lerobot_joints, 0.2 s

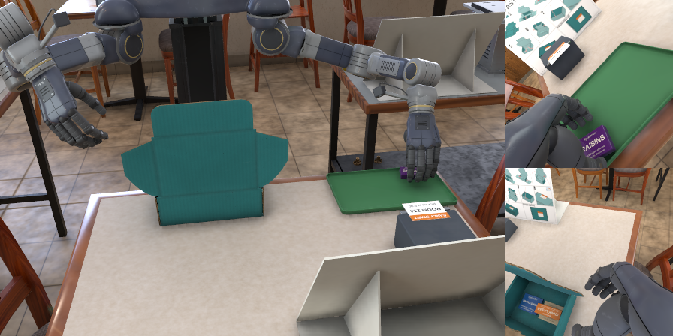R joints 41 95 -57 58 100 -95 38, 573 -194 1010, -36 57 -74, 91 6 -41, 54, tips 15 12 124, 21 81 125, 4 81 125, -12 82 122, -27 84 109. L joints 87 71 -74 77 86 -68 -30, 476 503 781, 0 -1 -100, -97 24 0, 58, tips 15 -10 125, 21 -83 126, 4 -83 125, -13 -84 121, -28 -86 110. Torso joints 410. Base. Camera 1527 30 1428, -86 7 -50, 10 99 -4
{"right_j1.pos": 40.5, "right_j2.pos": 95.1, "right_j3.pos": -57.3, "right_j4.pos": 58.2, "right_j5.pos": 99.9, "right_j6.pos": -95.2, "right_j7.pos": 38.3, "right_grip.pos": 56, "right_thumb_x.pos": 15.1, "right_thumb_y.pos": 12.1, "right_thumb_z.pos": 124.1, "right_index_x.pos": 21.3, "right_index_y.pos": 81.0, "right_index_z.pos": 125.1, "right_middle_x.pos": 3.6, "right_middle_y.pos": 81.1, "right_middle_z.pos": 124.8, "right_ring_x.pos": -12.2, "right_ring_y.pos": 82.0, "right_ring_z.pos": 121.8, "right_little_x.pos": -27.4, "right_little_y.pos": 83.6, "right_little_z.pos": 108.9, "left_j1.pos": 86.6, "left_j2.pos": 71.0, "left_j3.pos": -74.2, "left_j4.pos": 77.4, "left_j5.pos": 85.8, "left_j6.pos": -67.5, "left_j7.pos": -29.9, "left_grip.pos": 60, "left_thumb_x.pos": 14.9, "left_thumb_y.pos": -10.3, "left_thumb_z.pos": 124.7, "left_index_x.pos": 21.2, "left_index_y.pos": -83.1, "left_index_z.pos": 125.6, "left_middle_x.pos": 3.8, "left_middle_y.pos": -82.8, "left_middle_z.pos": 125.2, "left_ring_x.pos": -12.7, "left_ring_y.pos": -83.9, "left_ring_z.pos": 121.4, "left_little_x.pos": -27.8, "left_little_y.pos": -86.0, "left_little_z.pos": 109.6, "t1.pos": 410.2, "forward.pos": 0.0, "left.pos": 0.0, "turn_left.pos": 0.0}

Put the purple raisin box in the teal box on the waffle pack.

{"right_j1.pos": 40.5, "right_j2.pos": 95.1, "right_j3.pos": -57.4, "right_j4.pos": 58.2, "right_j5.pos": 99.9, "right_j6.pos": -95.2, "right_j7.pos": 38.3, "right_grip.pos": 56, "right_thumb_x.pos": 14.4, "right_thumb_y.pos": 12.8, "right_thumb_z.pos": 124.0, "right_index_x.pos": 21.3, "right_index_y.pos": 80.7, "right_index_z.pos": 125.0, "right_middle_x.pos": 3.7, "right_middle_y.pos": 81.1, "right_middle_z.pos": 124.8, "right_ring_x.pos": -12.2, "right_ring_y.pos": 82.2, "right_ring_z.pos": 121.2, "right_little_x.pos": -27.0, "right_little_y.pos": 84.0, "right_little_z.pos": 109.1, "left_j1.pos": 85.1, "left_j2.pos": 71.4, "left_j3.pos": -74.5, "left_j4.pos": 76.2, "left_j5.pos": 85.8, "left_j6.pos": -66.8, "left_j7.pos": -29.4, "left_grip.pos": 60, "left_thumb_x.pos": 14.8, "left_thumb_y.pos": -10.9, "left_thumb_z.pos": 124.7, "left_index_x.pos": 21.2, "left_index_y.pos": -83.4, "left_index_z.pos": 125.6, "left_middle_x.pos": 3.7, "left_middle_y.pos": -82.5, "left_middle_z.pos": 125.1, "left_ring_x.pos": -12.7, "left_ring_y.pos": -84.4, "left_ring_z.pos": 121.2, "left_little_x.pos": -27.8, "left_little_y.pos": -86.1, "left_little_z.pos": 109.6, "t1.pos": 410.5, "forward.pos": 0.1, "left.pos": 0.1, "turn_left.pos": 0.0}
